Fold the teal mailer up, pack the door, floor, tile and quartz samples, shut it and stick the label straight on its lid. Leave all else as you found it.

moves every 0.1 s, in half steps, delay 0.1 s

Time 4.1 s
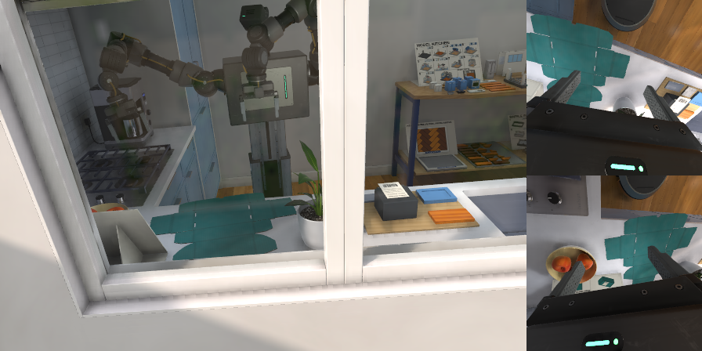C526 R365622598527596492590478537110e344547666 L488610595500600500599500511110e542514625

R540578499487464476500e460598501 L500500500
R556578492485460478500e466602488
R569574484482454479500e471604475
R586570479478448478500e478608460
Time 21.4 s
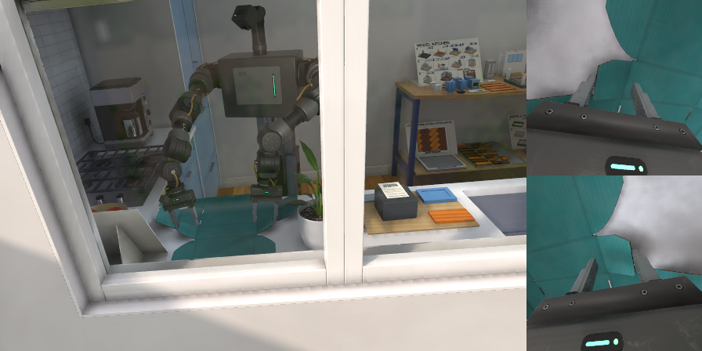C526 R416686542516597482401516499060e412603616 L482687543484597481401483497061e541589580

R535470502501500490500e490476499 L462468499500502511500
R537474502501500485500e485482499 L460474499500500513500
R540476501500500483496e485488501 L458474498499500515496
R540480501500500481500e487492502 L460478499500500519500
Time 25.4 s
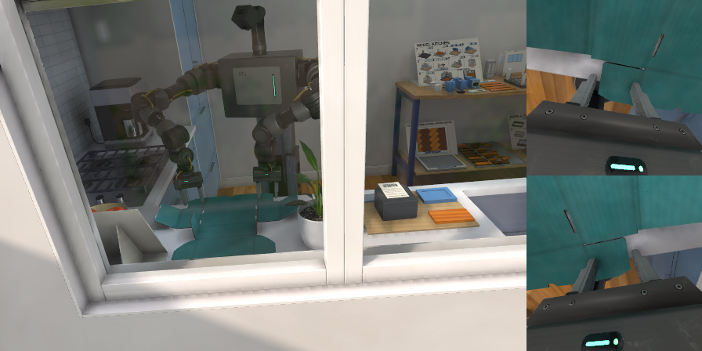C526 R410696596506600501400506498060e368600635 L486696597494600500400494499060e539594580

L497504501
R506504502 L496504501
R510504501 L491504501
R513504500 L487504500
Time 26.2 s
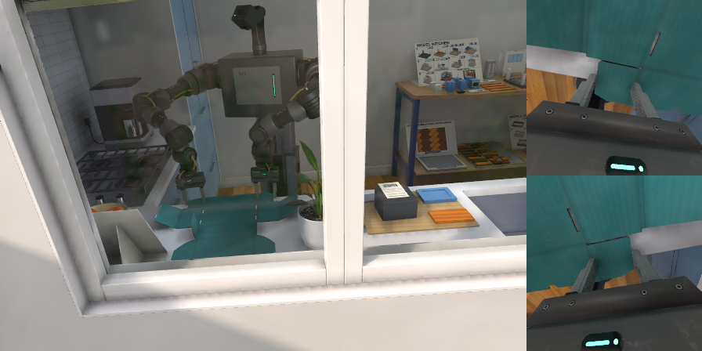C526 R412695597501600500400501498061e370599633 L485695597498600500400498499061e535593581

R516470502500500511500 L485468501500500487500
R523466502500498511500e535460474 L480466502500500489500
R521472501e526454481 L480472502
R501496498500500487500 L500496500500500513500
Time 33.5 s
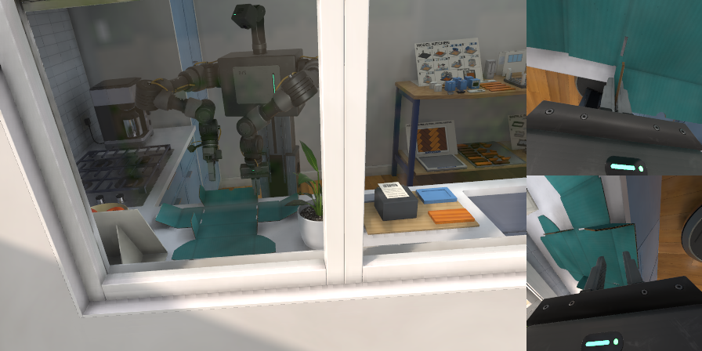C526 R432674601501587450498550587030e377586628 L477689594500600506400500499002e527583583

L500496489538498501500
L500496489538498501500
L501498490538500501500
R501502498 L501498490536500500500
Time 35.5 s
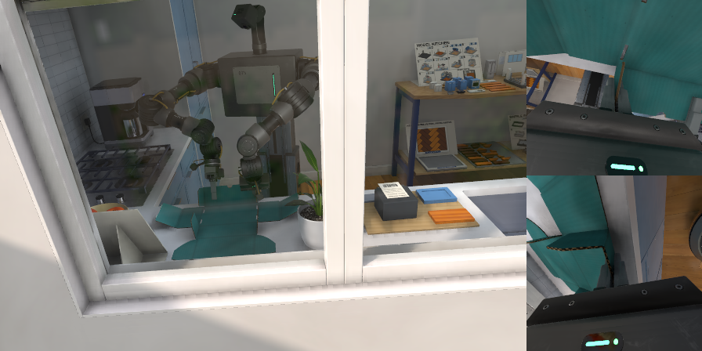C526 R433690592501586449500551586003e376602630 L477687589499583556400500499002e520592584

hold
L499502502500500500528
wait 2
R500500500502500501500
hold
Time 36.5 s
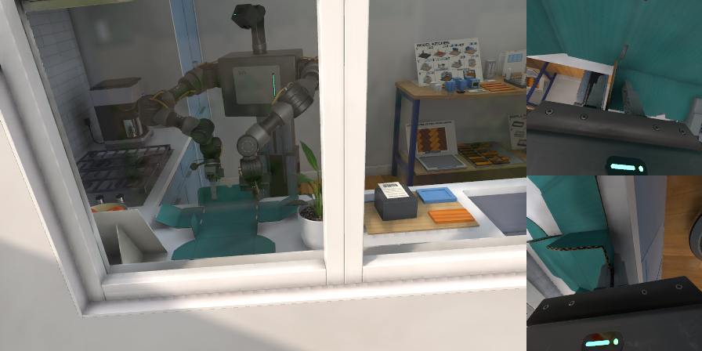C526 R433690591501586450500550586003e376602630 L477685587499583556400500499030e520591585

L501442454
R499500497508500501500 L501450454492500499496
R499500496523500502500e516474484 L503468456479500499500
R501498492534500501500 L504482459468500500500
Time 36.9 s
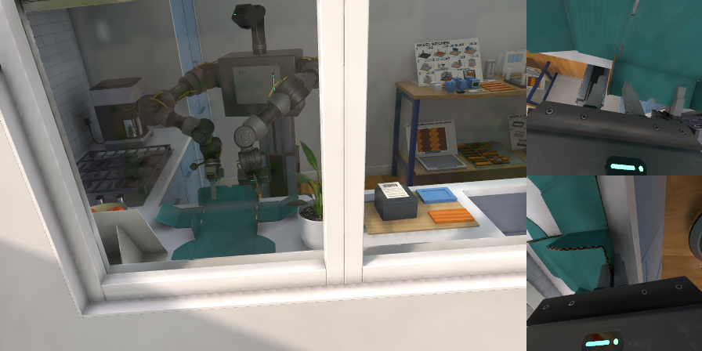C526 R433690591501588452499548588003e377600629 L477675579499585553400500499030e519583585

R503496492540502501500 L504488457464500500500
R501496492540502501500 L504490453462500499500
R499498491537500502500 L502492452462500499500
R499500491537500502500 L501492454462500499500
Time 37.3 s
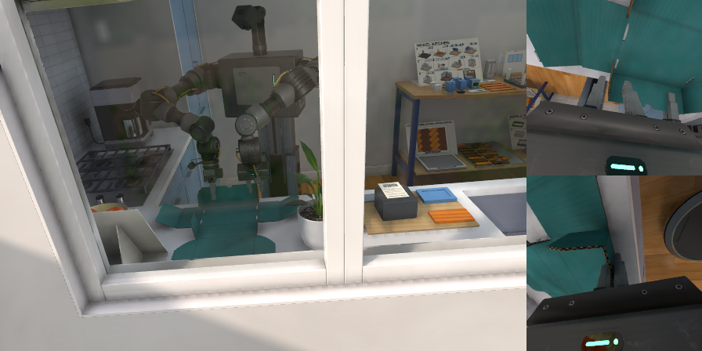C526 R433689589500597477499523597003e382596625 L478673570500596529400500499030e524576584

R501500492537500502500 L501492454462500499500
R500500494529502502500 L503494450464500500500e506476502
R501502496515502501500 L502496446470500500500e499488502
R500506500 L500500432473500499500e498508499
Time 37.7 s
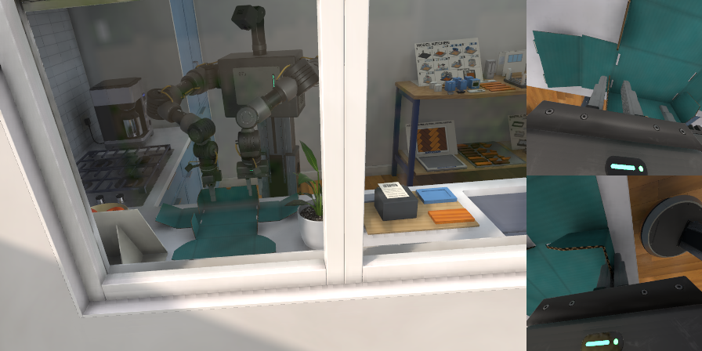C526 R433689588500600499499501600003e389595622 L478671560500600504400500499026e526572584

L501510411475500500500e491534497
L500514403477500500500e484540498
L503514412481500500500e480532502
L502510441485500499500e482524502
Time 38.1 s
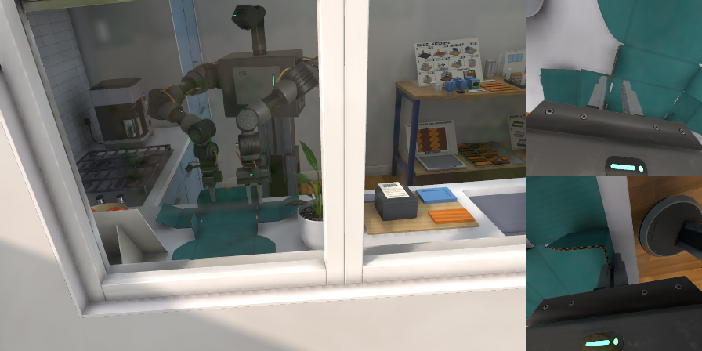C526 R433689588500600499499501600003e389595622 L478673542500599487400499499026e523578584

L501504473e491512501
hold
hold
hold
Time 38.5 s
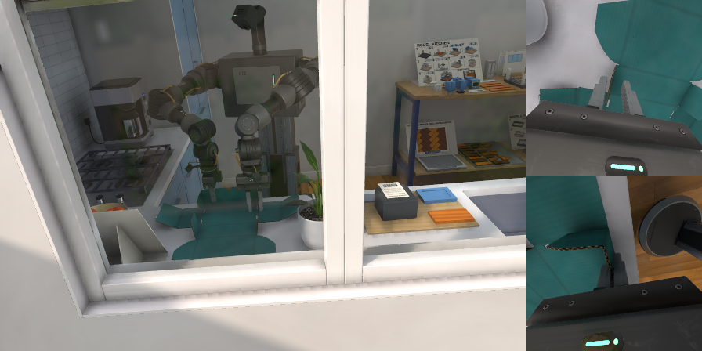C526 R433689588500600499499501600003e389595622 L478674537500599483400500499026e522580584

L500522494
L502544488500502500500e494548500
L503558484e488558498
L503552484
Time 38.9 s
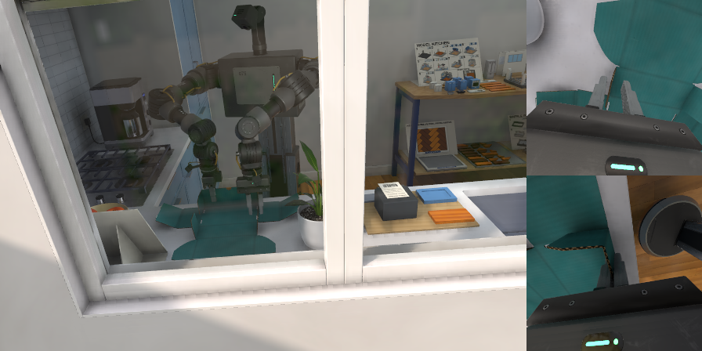C526 R433689588500600499499501600003e389595622 L478680535500599483400500500026e521587584

L495532490
L489512496
hold
L497500501
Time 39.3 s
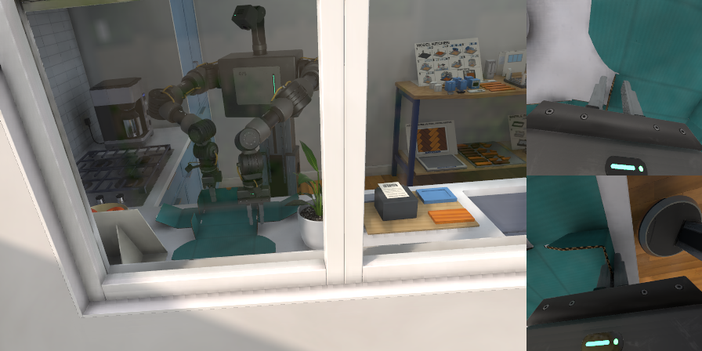C526 R433689588500600500499500600003e389595622 L477685534500599483400500500026e517591585

hold
L500500500500502500497
hold
hold
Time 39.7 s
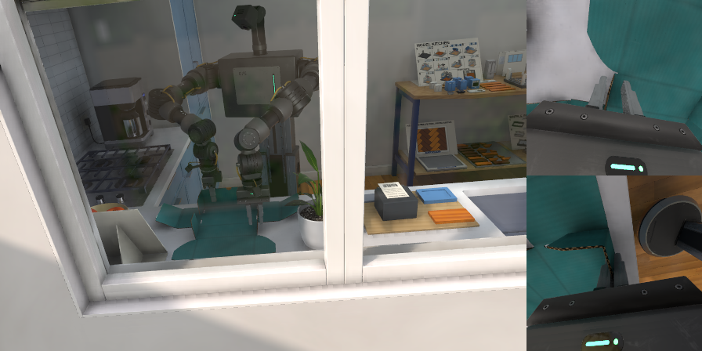C526 R433689588500600500499500600003e389595622 L477685534500599483400500501024e518591585

L501500498500500500497
hold
L500500500500498500497
hold
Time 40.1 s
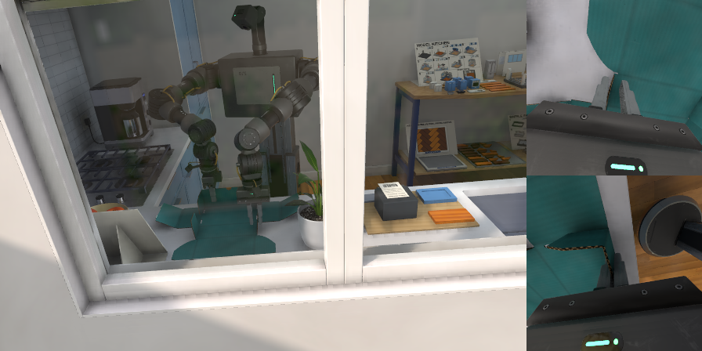C526 R433689588500600500499500600003e389595622 L477685534500598483400500501017e518591585

L498500499500500500497
hold
L500500500500500500497
L500500500
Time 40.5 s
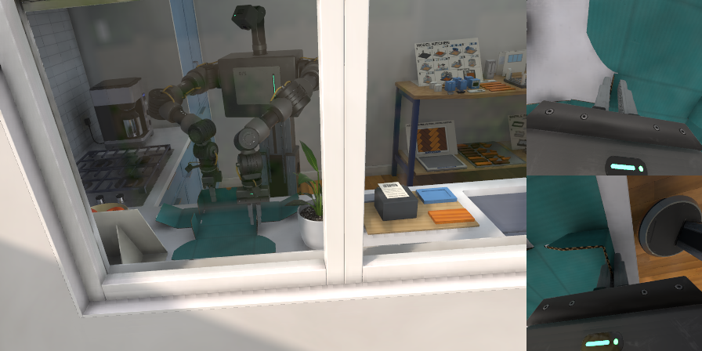C526 R433689588500600500499500600003e389595622 L477685534500598483400500500011e518591585

L500500500500500500497
hold
L500500500500500500497
hold
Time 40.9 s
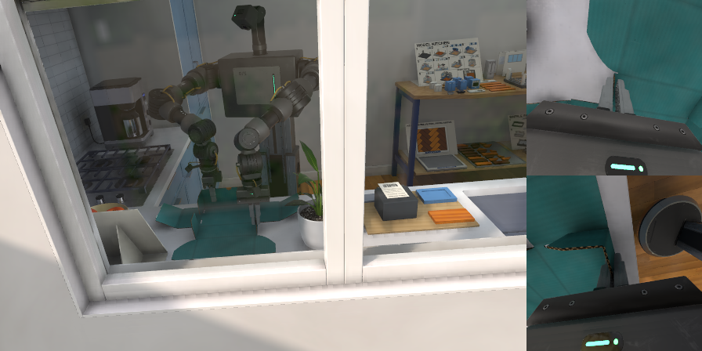C526 R433689588500600500499500600003e389595622 L477685534500598483400500500003e518591585

hold
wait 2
L501494503498500499500
L501488509494500498500
L498482516492500499500
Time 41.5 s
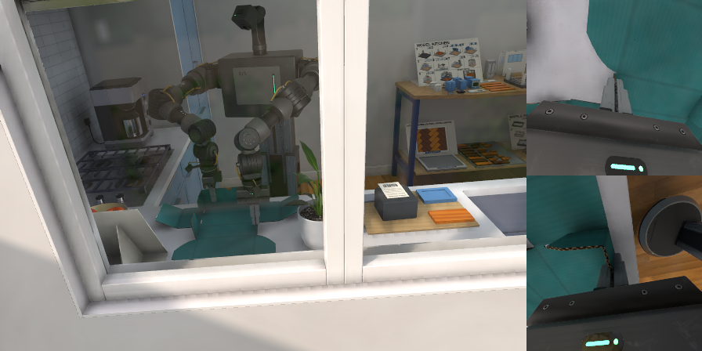C526 R433689588500600500499500600003e389595622 L477685534500598481400500500002e519590585

L498480523491500501500
L498478531491502501500
L495476539491502501507
L493480544493502502500
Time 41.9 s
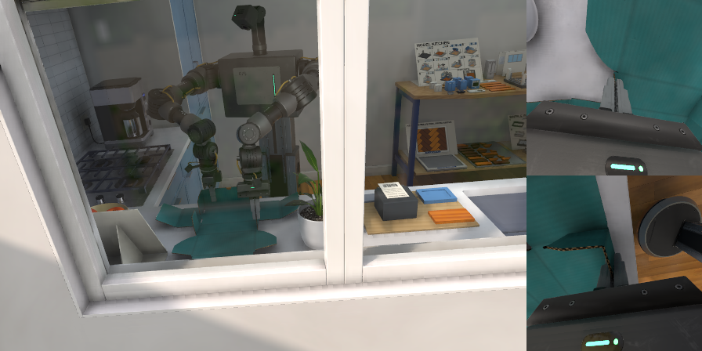C526 R433689588501600500498500600003e389595622 L478680539501596471400501500003e525584583

L492482548493502502500
L492488552493504502500
L495492549491502501500
L493500550491502501500
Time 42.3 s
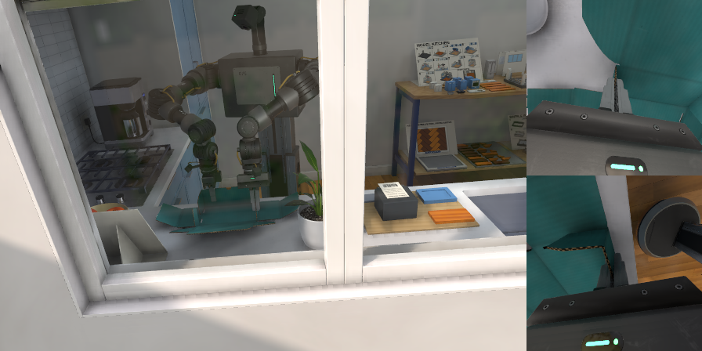C526 R433689588500600501498499600003e389595622 L478677547501593462400500499003e528580582

L493506550491504501500
L493510550491504501500
L494518549492504499500
L494526547492504499500
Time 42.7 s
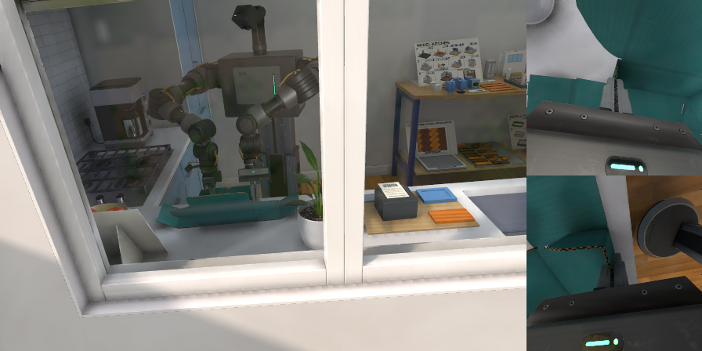C526 R433689589500600501498499600003e389595622 L478677554500589454400499499003e526580583

L495532545494502500500
R505502493500506500500 L497538539498502499500
R510500491 L500538532
R519500490 L510532520504500499500
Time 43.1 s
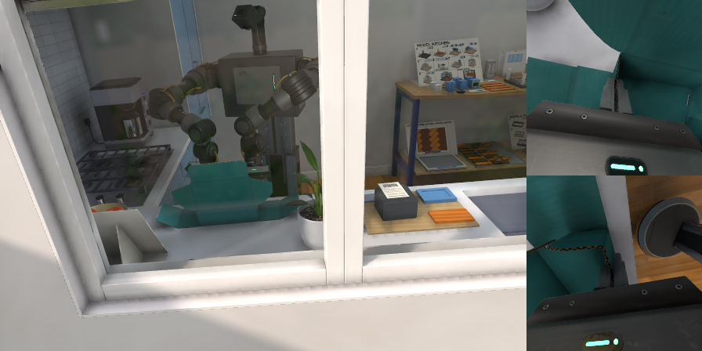C526 R433689589500600501499499600003e390595621 L478680563500585448400500500003e522584584

R527500488497500501500 L523522512506498500500
R539500490497494501500 L542512513506494500500
R549500494498490499500 L554508517504490499500
R546500497500492500500 L549506517504490499500
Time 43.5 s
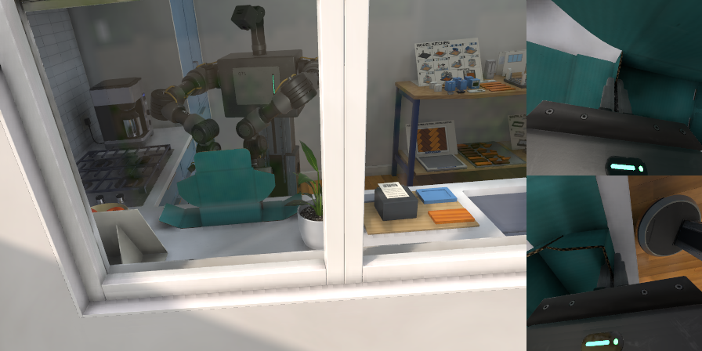C526 R438689587500600500496500600003e395595620 L483683565501586449400500497003e526584583

R534500499500494500500 L536506513504492499500
R520500498 L518506508
hold
hold
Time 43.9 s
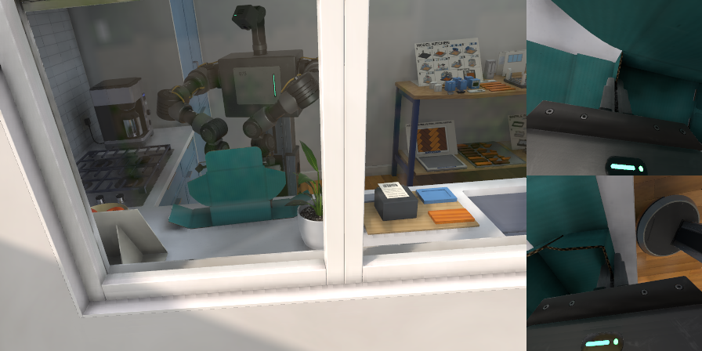C526 R444689587500600501493499600003e399596619 L489683567504586449400500492002e529584582

hold
R503500497498500499508 L501516503502500501508
L502526501
L501534496
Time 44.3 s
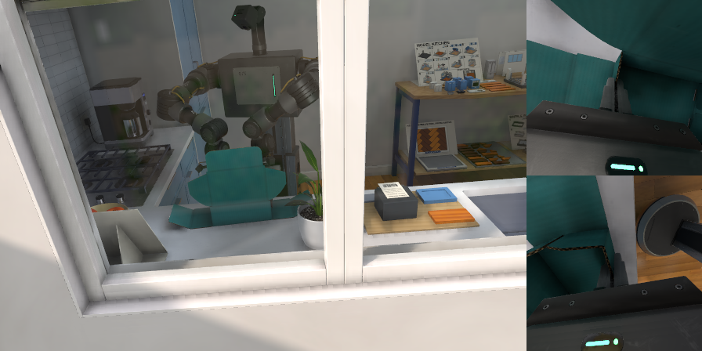C526 R444689587500600500492500600003e399596619 L489683567504586449400499492003e529585582

L501538490503500499508
R501502496502500501508 L502536488
L503538486
L504536489
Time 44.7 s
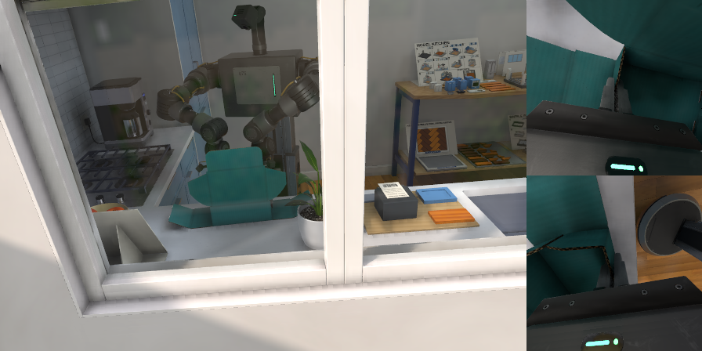C526 R444689587500600500493500600003e399596619 L489687566504586449400500492003e529588582

L504534489
L503532492
L502530494
L503522497
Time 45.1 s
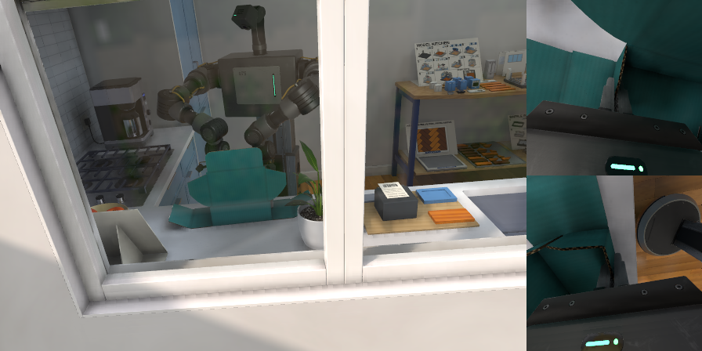C526 R444689587500600500493500600003e399596618 L489690565504586449400500492003e529591582

R499500496499500502527 L503514497
hold
hold
R501502498
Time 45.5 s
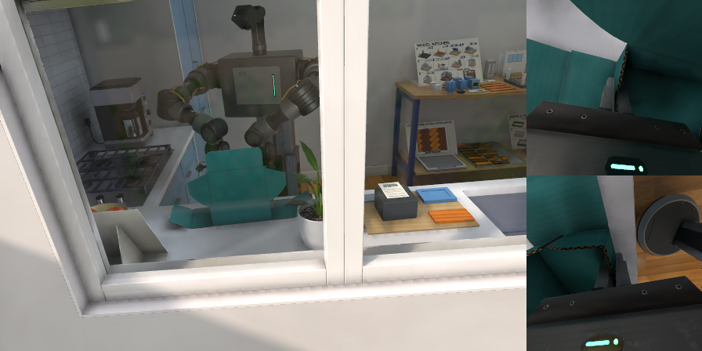C526 R444689587500600500493500600029e399596618 L489690565504586450400500492003e529591582

hold
hold
R499496497
R499474497e498468499
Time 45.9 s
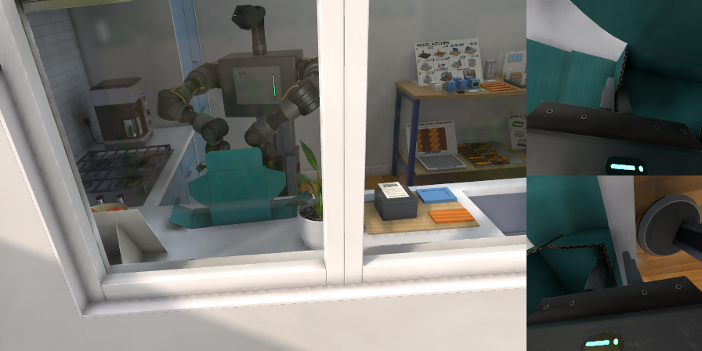C526 R444689587499600500493500600030e399595618 L489690565504586450400500492003e529591582

R499446497501500498497e496438499 Le500512500
R495426496e490428503
R487422493498494499500e485428507
R474440489493476495497e465442515
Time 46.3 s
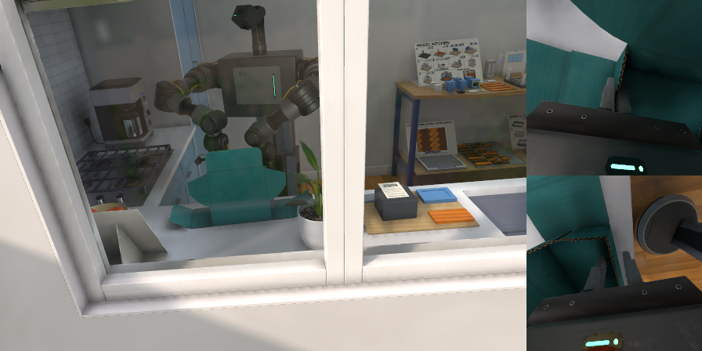C526 R444677587500600500493500600027e397582619 L489690565504586450400500492003e530591582

R462462482488456492500e445458523
R450480480485446488497
R444486478483442488500
R444488478483442488497
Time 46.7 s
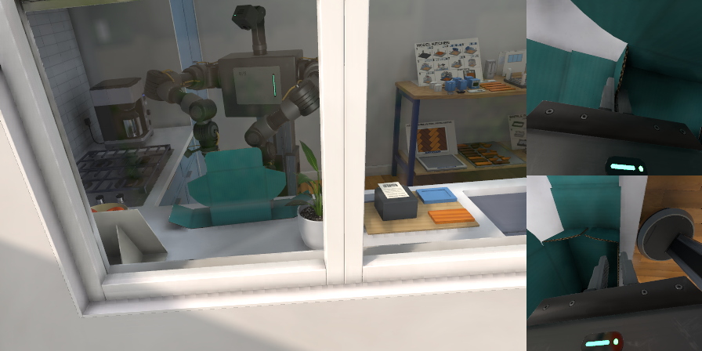C526 R435669584507599491463511592022e384576625 L490690565504586450400500492003e530591582

R445490476482444490500
R443494476481446489497
R439498474481448489500
R426506468476448490497
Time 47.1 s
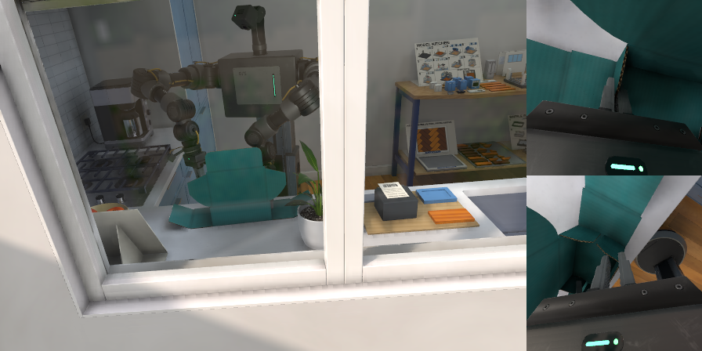C526 R423667580520597484431526568016e370576634 L489690565504586450400500492003e530591582

R414512461472450490500e433516551
R407518457468450489497e444522546
R408520455466450488500
R408524455465450490497
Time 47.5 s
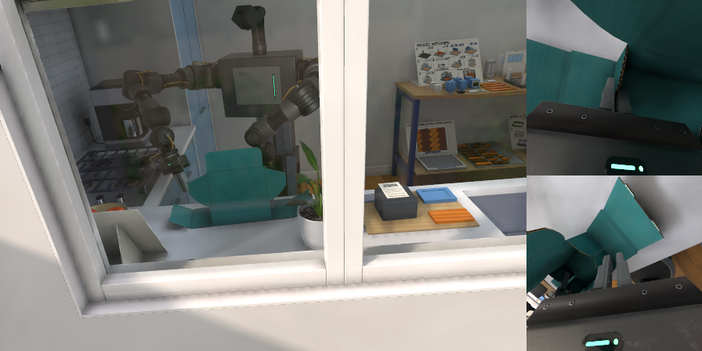C526 R406670573534590475415541533009e358580643 L489690565504586450400500492003e530591582

R412530461467452491500
R430548469475462487497
R450570478484476484500
R475576487493490485500
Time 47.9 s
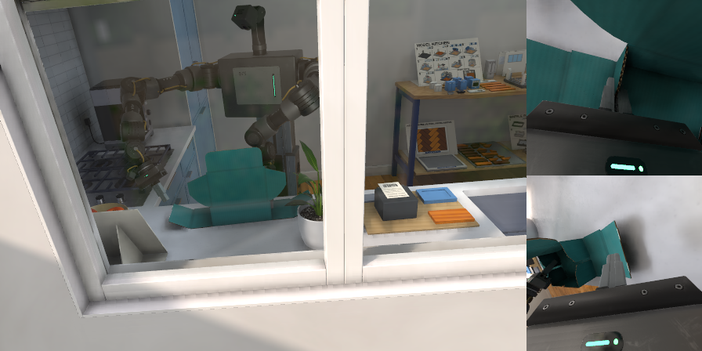C526 R389678566550581470415552497000e356592644 L489690565504586450400500492003e530591582

R489568494498498489500
R499542497
hold
hold
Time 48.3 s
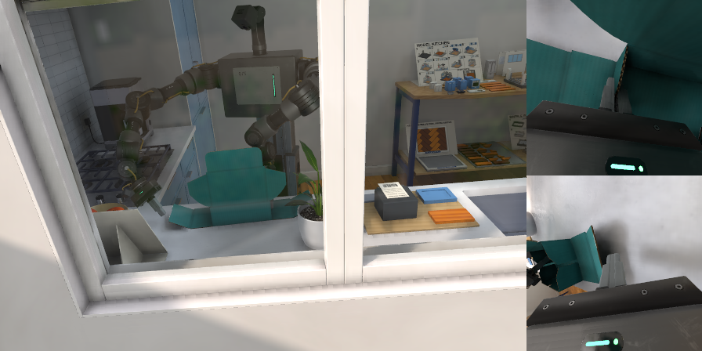C526 R387689565556577470418557494000e358601643 L489690565504586450400500492003e530591582

hold
hold
hold
R499502496
R500504494
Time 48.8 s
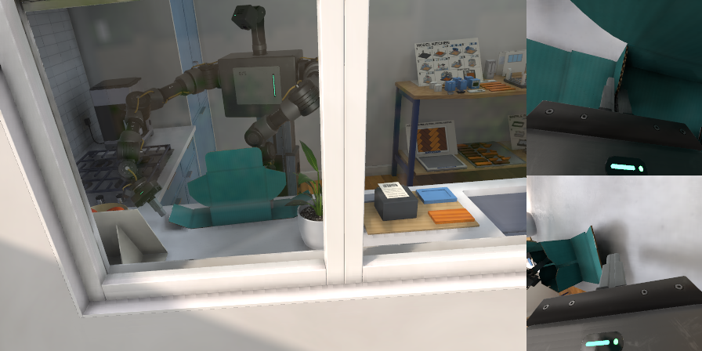C526 R387689565556577469418557494000e358601643 L489690565504586450400500492003e530591582

hold
hold
hold
R506512502 L503514497500500500490
R511522506500502500500
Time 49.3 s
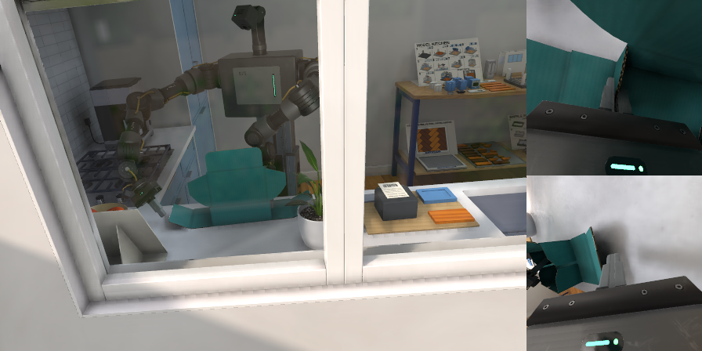C526 R387689565556577469418557494000e359602643 L489690565504586450400500492003e530591582

R525518507
R535504504501500498500
R544490503502500494500
R544478501502500488500
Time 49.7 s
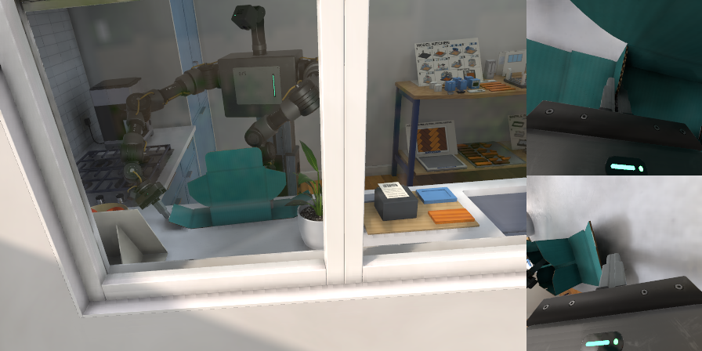C526 R393691566557576469419558494000e358602644 L489690565504586450400500493002e530591582

R542472500502500482500
R544476501502500477500
R546496501502500477500
R544512501503500480520
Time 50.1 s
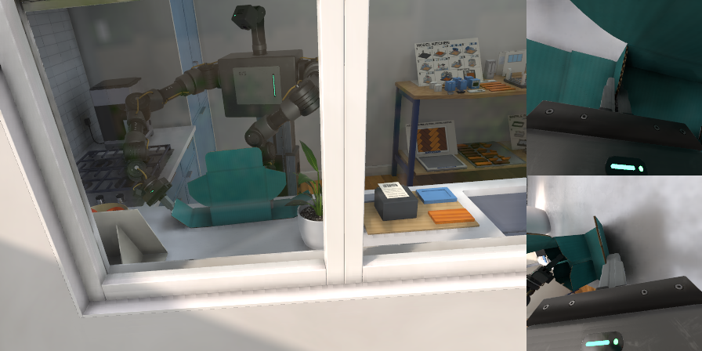C526 R401686567566569470427568496000e357604645 L489690565504586450400500493002e530591582

R540508501
R526490498499500496540
R522478497498500499530
R524476498500500500536
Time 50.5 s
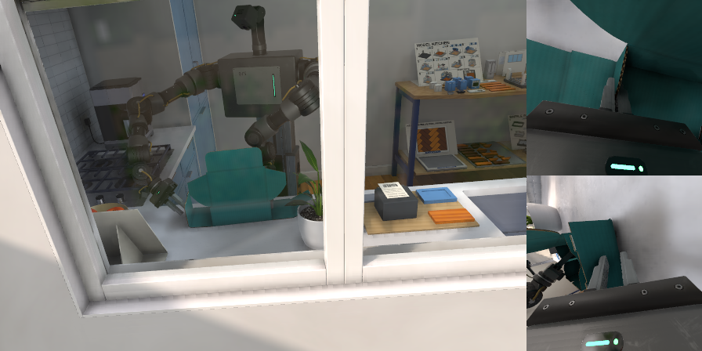C526 R408686567571564470432573496037e357606646 L490690565504586450400500493002e530591582

R532478499
R540480499500500500517
R551486501
R555490500500500500497e509492486
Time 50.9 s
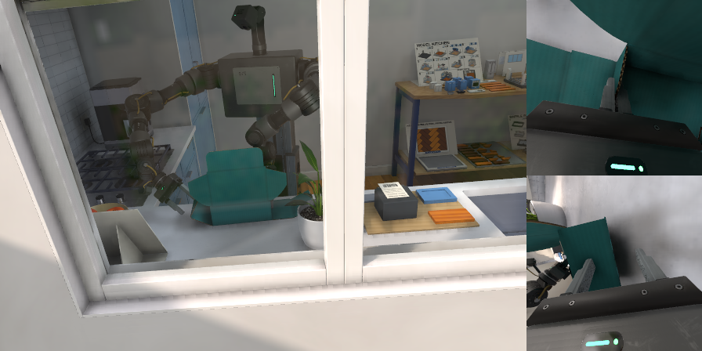C526 R415681568571564470432573496075e357604645 L490690565504587450400500492002e530591582

R563494501
R569496503502498501485
R571498504501498504500
R564500503500500511497
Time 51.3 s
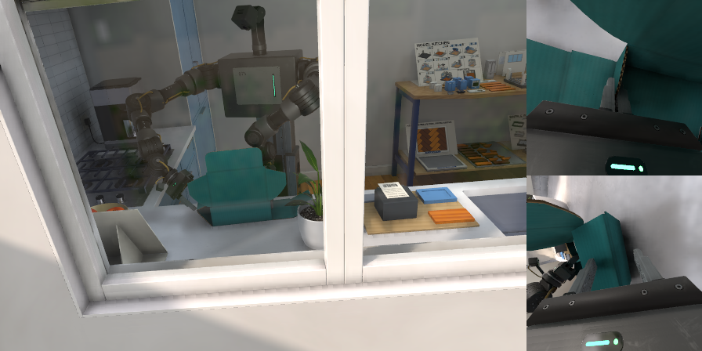C526 R428679568571564470432573496060e360603642 L489690565504587450400500492002e530591582

R546504501499500521500
R528508499498500529500
R518512498498500535500
R513514498498500537496
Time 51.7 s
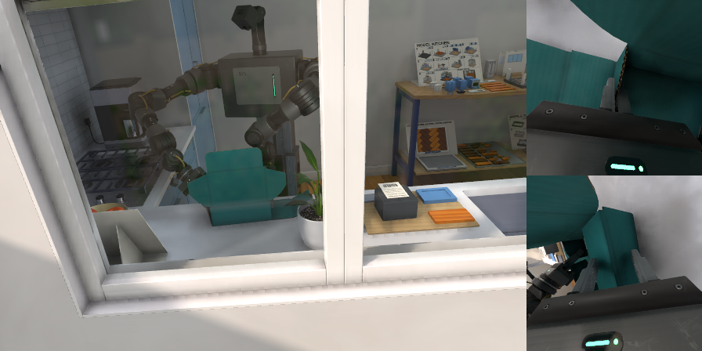C526 R437680569557576469419559495057e365598636 L489690565504587450400500492002e530591582

R511514498498498537500
R507514498498498537500
R505514498499500538500
R502514494499500538496e563464460
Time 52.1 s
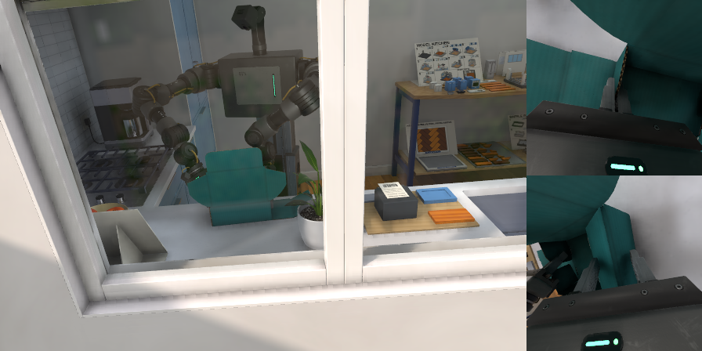C526 R438682569539586468408539494053e375591629 L490690565504587450400500492002e530591582

R501518492498500537500
R501520490496500535497
R500526489497500533500
R500528487498500529496
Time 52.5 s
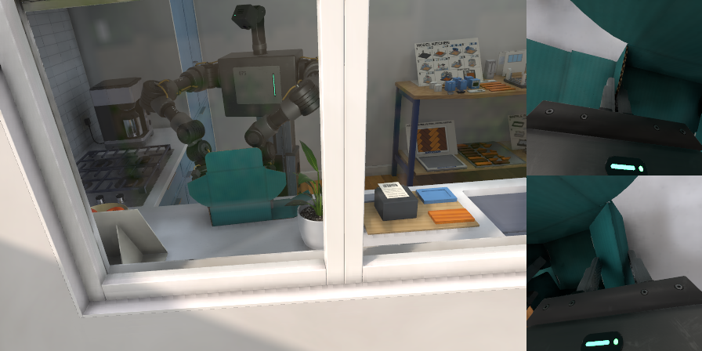C526 R438685568516593467401515493046e388587622 L490690565504587450400500492002e530591582

R500530489498500523500
R496528492499502515500
R495522496
R492512497501500503485
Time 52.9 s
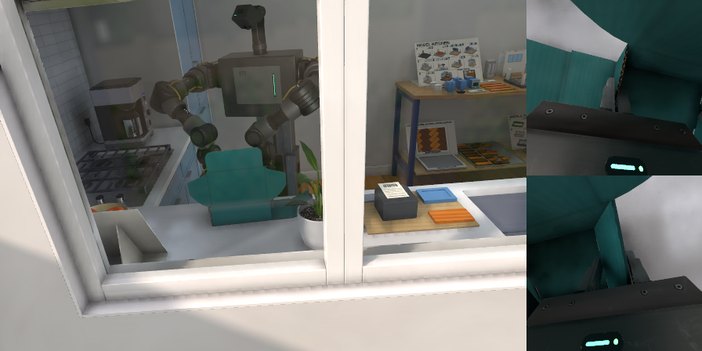C526 R438690567503594466400501494043e396589619 L490690565504587450400500492002e530591582

R488506498
R492504499500500500490
R488502498500500500490
R490502499500500500490
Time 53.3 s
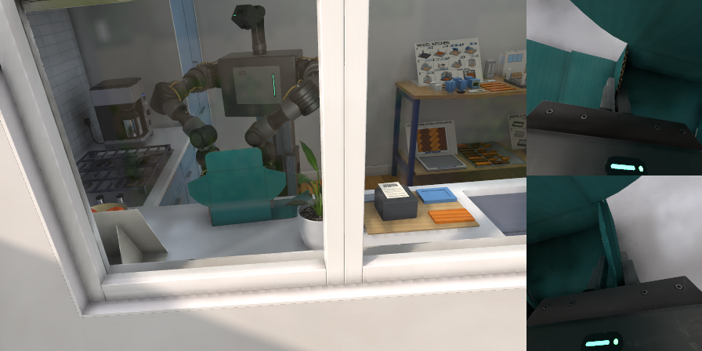C526 R436691567502594466400500494021e394589620 L490690565504587450400500492002e530591582

R490500499502500501490
R494500498502500501493
R496500499500500500494
R499500497500500500495
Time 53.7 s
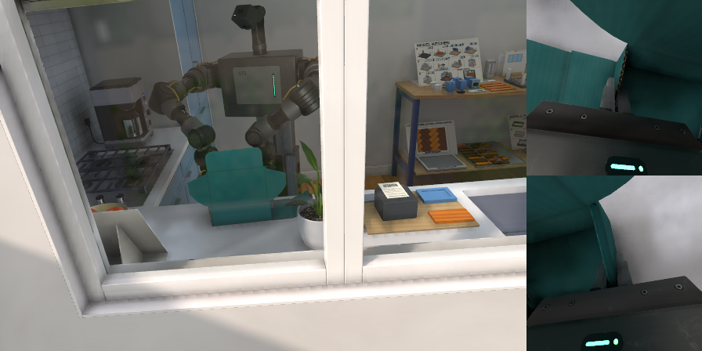C526 R435691567502594466400500493009e393589620 L490690565503587450400500493002e530591582

R499502497500500500495
hold
R501504498
hold
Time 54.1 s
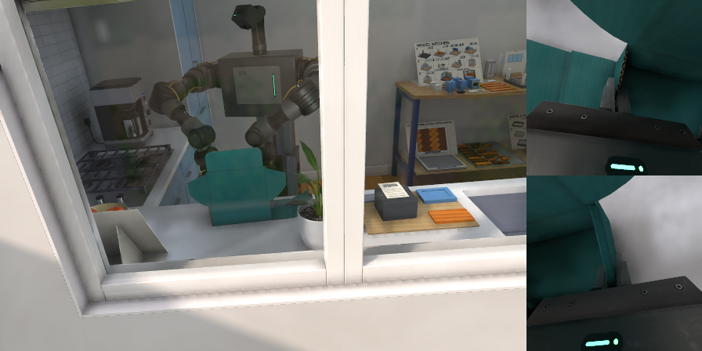C526 R434691567502594466400500493008e394589620 L490690565503587450400500493002e530591582

hold
L501510496500500500523
L500508494500502500500
L500506494
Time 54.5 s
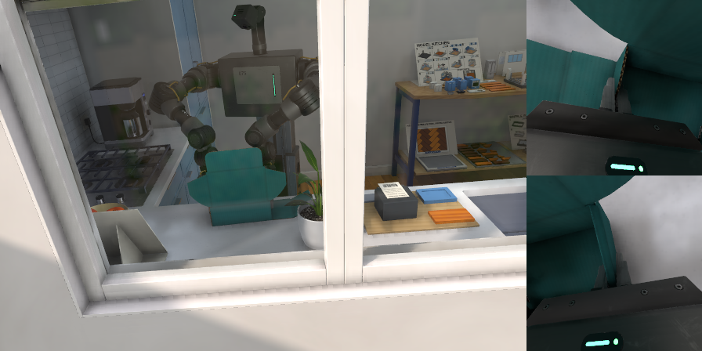C526 R434691567502594466400500493008e394589620 L489690565503587451400500493011e531591582

L502502494
L503482499
L501456503500500500500e500460500
L501424509502500501500e504434501
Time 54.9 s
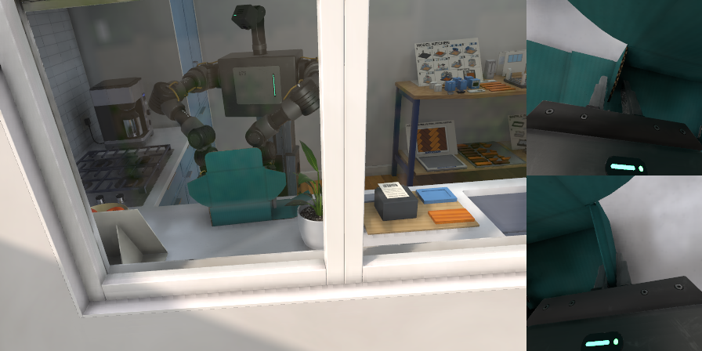C526 R434691566502594466400500494008e393589620 L490688565503587451400500493025e531587581

L507408515506500502500e523422502
L534420523510502514500
L566450529516502527475
L594476533519502536500
